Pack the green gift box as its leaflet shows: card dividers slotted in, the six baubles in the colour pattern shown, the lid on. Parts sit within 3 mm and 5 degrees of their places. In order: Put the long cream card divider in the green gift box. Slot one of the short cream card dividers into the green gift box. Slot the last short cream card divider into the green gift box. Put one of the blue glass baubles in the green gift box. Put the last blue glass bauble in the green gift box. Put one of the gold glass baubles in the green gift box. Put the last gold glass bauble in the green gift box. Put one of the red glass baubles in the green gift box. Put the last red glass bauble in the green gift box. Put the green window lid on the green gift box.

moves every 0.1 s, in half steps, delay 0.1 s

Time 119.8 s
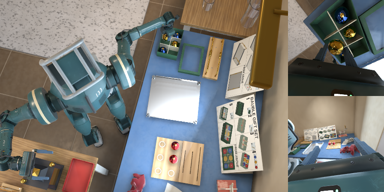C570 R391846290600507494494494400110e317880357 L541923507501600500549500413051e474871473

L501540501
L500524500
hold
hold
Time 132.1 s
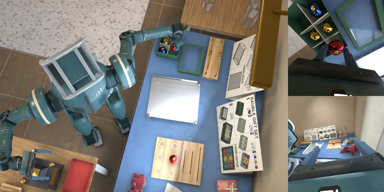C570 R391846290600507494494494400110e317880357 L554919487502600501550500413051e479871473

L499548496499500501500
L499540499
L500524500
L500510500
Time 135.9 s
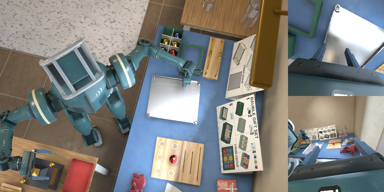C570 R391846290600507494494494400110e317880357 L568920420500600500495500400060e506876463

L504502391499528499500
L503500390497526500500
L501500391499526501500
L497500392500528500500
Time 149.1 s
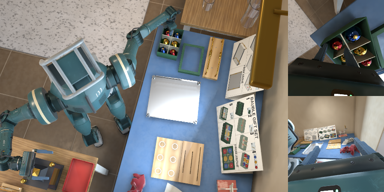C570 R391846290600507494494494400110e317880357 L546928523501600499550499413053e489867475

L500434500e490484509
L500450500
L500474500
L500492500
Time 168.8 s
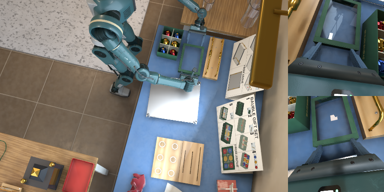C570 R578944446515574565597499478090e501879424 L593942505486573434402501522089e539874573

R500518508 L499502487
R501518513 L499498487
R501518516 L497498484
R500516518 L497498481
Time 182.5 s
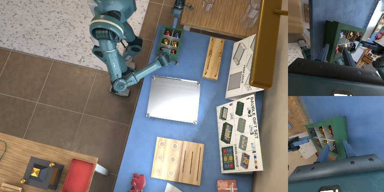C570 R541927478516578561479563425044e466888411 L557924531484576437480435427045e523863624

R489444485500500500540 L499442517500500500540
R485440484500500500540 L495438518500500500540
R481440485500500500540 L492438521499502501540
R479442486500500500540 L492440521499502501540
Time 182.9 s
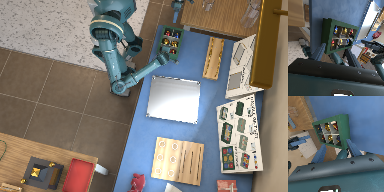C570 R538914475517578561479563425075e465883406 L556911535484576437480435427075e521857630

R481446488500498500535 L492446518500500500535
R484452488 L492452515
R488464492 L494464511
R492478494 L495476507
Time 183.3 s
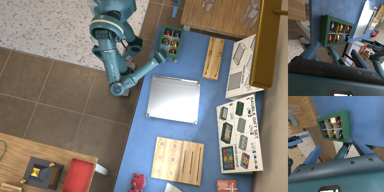C570 R535903473517578561480563425110e464879402 L554900538484576437480435427110e519852634

R497490497 L498488504
R500496500 L500496500
hold
hold
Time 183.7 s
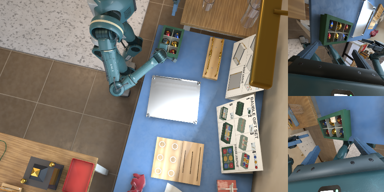C570 R535902473516578561480563425110e464878401 L554899539484576437480435427110e518851634

hold
hold
hold
hold
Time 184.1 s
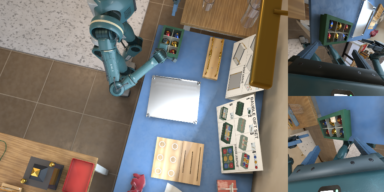C570 R535902473516578561480563425110e464878401 L554899539484576437480435427110e518851634

hold
hold
hold
hold
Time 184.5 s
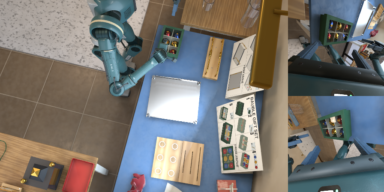C570 R535902473516577561480563425110e464878401 L554899539484576437480435427110e518851634

done
